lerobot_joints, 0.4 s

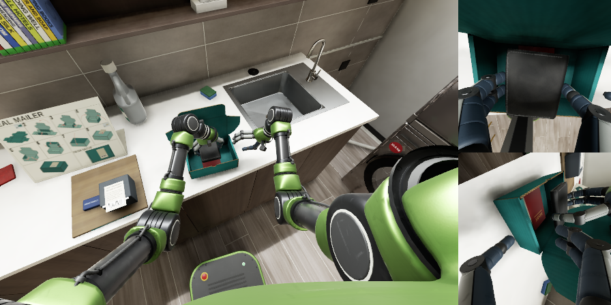R joints 15 18 88 16 -105 -85, 595 -207 1012, 21 79 -57, 15 55 82, 66, tips 0 -42 146, 12 42 147, -12 41 147. L joints -23 26 82 33 -83 114, 608 -59 1013, 14 0 -99, 2 -100 0, 84, tips 0 50 145, 12 -51 147, -12 -51 147. Torso joints 749. Base. Camera 103 -20 1742, 53 -14 -84, -26 -97 0
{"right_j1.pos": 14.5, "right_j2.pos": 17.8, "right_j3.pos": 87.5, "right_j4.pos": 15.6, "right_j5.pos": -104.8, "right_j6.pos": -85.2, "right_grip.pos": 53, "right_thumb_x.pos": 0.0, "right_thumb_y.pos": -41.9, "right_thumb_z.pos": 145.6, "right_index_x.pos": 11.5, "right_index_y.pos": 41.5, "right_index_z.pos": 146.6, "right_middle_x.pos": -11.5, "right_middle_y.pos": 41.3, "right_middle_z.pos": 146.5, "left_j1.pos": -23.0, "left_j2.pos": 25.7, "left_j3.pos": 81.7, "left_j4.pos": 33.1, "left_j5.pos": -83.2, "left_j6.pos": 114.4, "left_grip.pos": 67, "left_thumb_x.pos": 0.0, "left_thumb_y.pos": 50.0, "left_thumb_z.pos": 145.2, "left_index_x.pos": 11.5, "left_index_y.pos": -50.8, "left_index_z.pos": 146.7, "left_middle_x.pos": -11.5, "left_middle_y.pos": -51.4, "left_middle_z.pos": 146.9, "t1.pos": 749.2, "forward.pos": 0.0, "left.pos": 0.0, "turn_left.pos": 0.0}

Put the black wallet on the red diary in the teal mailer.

{"right_j1.pos": 14.5, "right_j2.pos": 17.8, "right_j3.pos": 87.5, "right_j4.pos": 15.6, "right_j5.pos": -104.8, "right_j6.pos": -85.2, "right_grip.pos": 52, "right_thumb_x.pos": 0.0, "right_thumb_y.pos": -42.5, "right_thumb_z.pos": 145.5, "right_index_x.pos": 11.5, "right_index_y.pos": 41.8, "right_index_z.pos": 146.6, "right_middle_x.pos": -11.5, "right_middle_y.pos": 40.6, "right_middle_z.pos": 146.5, "left_j1.pos": -23.3, "left_j2.pos": 25.1, "left_j3.pos": 78.5, "left_j4.pos": 33.0, "left_j5.pos": -79.8, "left_j6.pos": 113.0, "left_grip.pos": 55, "left_thumb_x.pos": 0.0, "left_thumb_y.pos": 35.7, "left_thumb_z.pos": 145.1, "left_index_x.pos": 11.5, "left_index_y.pos": -35.8, "left_index_z.pos": 146.7, "left_middle_x.pos": -11.5, "left_middle_y.pos": -40.6, "left_middle_z.pos": 147.1, "t1.pos": 749.2, "forward.pos": 0.1, "left.pos": 0.2, "turn_left.pos": 0.0}
